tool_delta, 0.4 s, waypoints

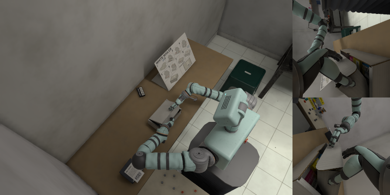R 119 1408 760, -53 84 -9, -58 -44 -69, 75, tips 12 -5 104, 18 83 105, 4 83 105. L 59 1423 645, -31 72 63, -89 2 -45, 73, tips 14 5 104, 18 -79 105, 4 -81 105. Base. Camera 1542, -5 86 52, 100 6 0

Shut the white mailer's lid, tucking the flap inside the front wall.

R512495509499495495485t501507501i502499500 L513497511489498504484t498487501i500505500m499504500 B500500500
